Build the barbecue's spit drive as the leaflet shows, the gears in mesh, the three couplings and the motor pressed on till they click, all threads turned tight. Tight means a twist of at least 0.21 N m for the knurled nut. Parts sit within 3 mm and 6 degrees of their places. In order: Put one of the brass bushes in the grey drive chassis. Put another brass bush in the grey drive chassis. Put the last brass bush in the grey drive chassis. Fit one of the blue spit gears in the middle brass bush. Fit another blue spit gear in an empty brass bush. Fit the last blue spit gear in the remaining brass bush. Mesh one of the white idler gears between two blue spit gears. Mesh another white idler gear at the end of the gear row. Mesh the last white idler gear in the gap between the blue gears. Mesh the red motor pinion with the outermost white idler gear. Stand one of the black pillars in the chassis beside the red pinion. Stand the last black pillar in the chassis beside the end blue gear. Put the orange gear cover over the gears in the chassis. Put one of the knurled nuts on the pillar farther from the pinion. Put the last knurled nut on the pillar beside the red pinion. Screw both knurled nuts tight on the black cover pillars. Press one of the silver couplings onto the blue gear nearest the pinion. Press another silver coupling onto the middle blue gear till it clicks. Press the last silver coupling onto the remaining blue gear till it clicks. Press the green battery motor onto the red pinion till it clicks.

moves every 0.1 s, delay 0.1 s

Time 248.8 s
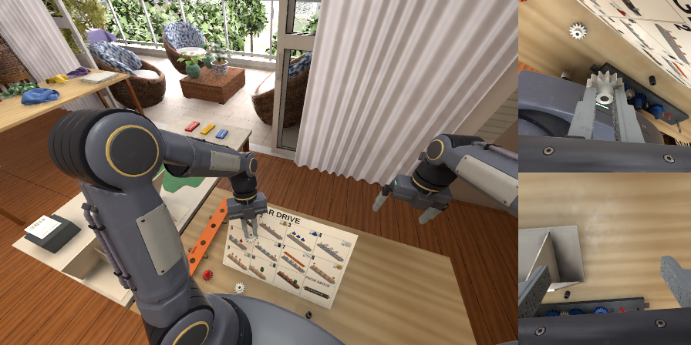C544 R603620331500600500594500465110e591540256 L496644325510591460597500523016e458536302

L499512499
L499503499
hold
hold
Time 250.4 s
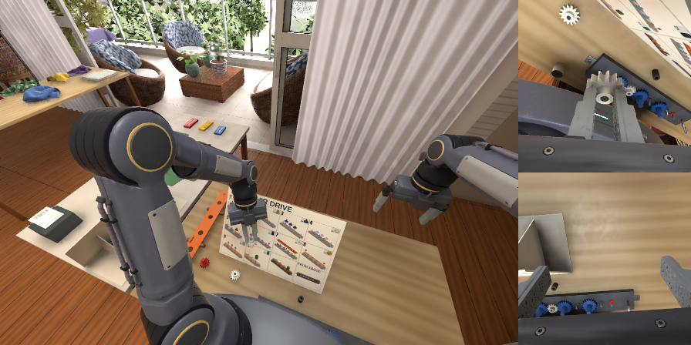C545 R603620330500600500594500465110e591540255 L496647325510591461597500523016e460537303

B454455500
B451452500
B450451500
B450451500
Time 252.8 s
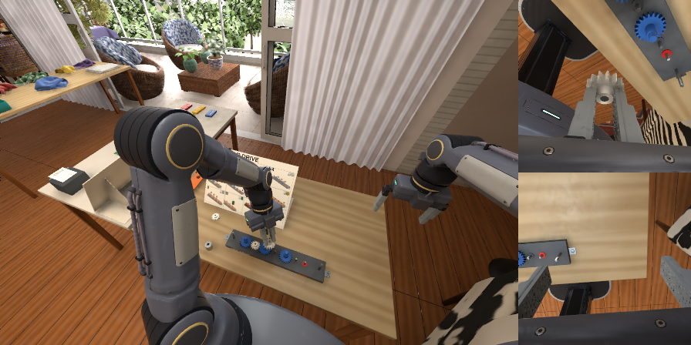C544 R603620331500600500594500465110e591540256 L515655326520591465586501550016e471540309

L532524501501483499500
L531526501500483500500
L529528501500483500500
L528529501501483500500
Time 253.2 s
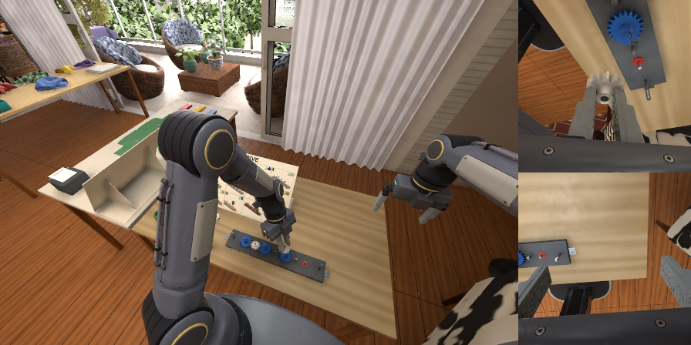C544 R603620331500600500594500465110e591540256 L528666326528591470572501570016e482546316

L524531501501483499500
L520532501501484499500
L514531501500485499500
L510527501500487500500
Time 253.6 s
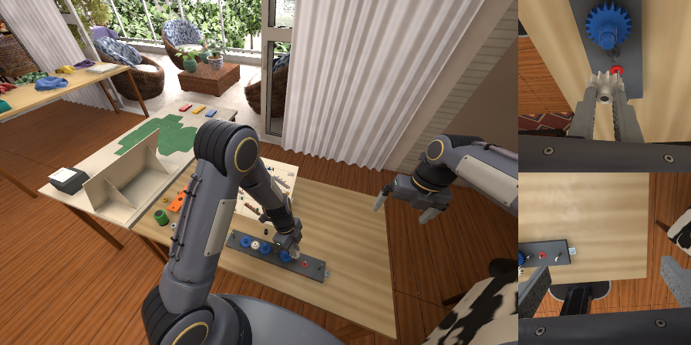C544 R603620331500600500594500465110e591540256 L537679327534591478554500584016e489554323

L505521500500491500500
L501515500501494500500
L499507500
L499502499500498500500
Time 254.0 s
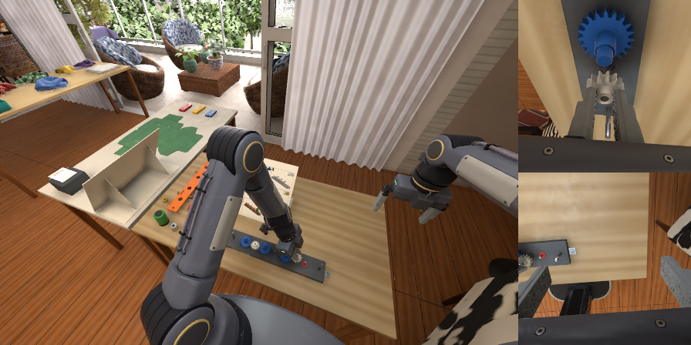C544 R603620331500600500594500465110e591540256 L539686327536592482545500589016e491560328

hold
hold
L500501501500501499500
L501504501
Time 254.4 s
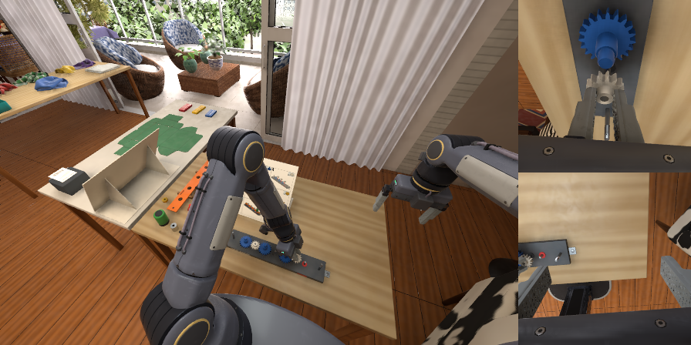C544 R603620331500600500594500465110e591540256 L539687327536591482545500590016e491560328

L501505501
L500504500
L499504500
L499504499
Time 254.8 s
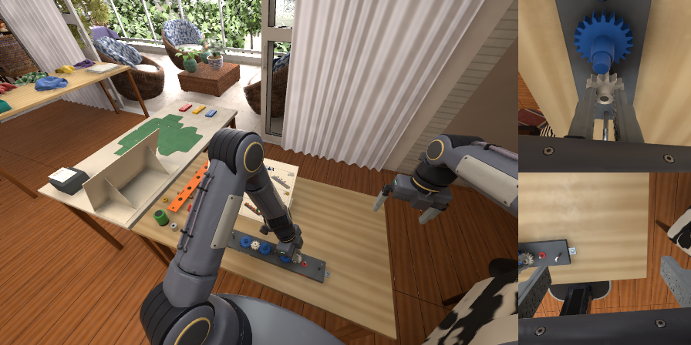C544 R603620331500600500594500465110e591540256 L539689328536591481545500589016e491562330

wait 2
L500500500
hold
L500500500
L500505500
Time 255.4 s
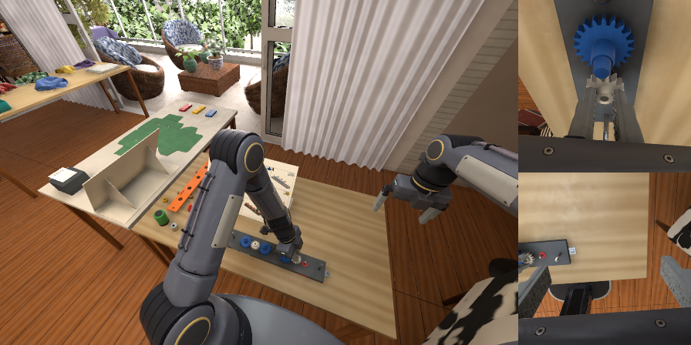C544 R603620331500600500594500465110e591540256 L539690328536591481545501589016e491563331

L499510500
L499510500
L499505500
hold
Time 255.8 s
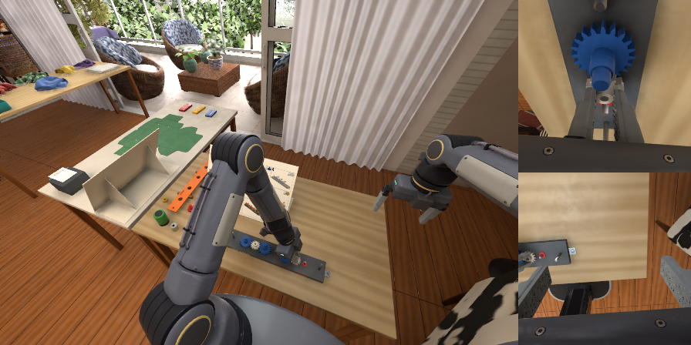C544 R603620331500600500594500465110e591540256 L539693328536591481545500589016e491566333

L500500500
hold
hold
L500500500501500500510
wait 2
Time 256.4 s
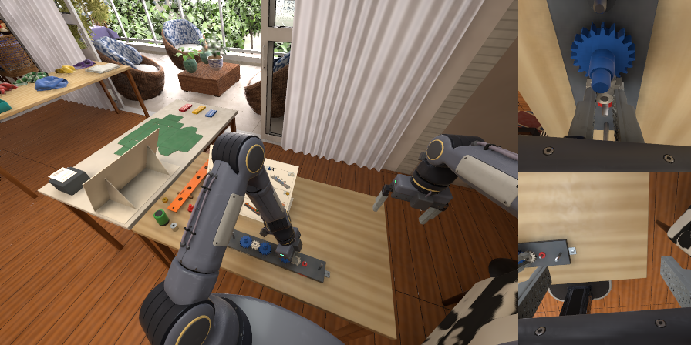C544 R603620331500600500594500465110e591540256 L539693328536591482545500589016e491566333

hold
hold
hold
hold
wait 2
